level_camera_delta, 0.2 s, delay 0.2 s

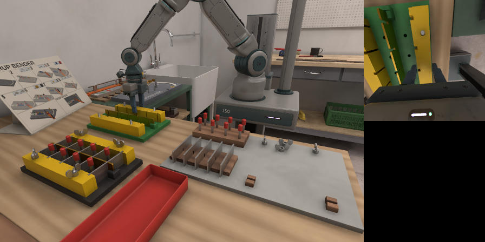R -204 313 869, 0 100 0, 47 0 88, 41. Base. Camera 371, -1 40 92, 100 3 0

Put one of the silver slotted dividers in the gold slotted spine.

R521459472500485500500 B500500500
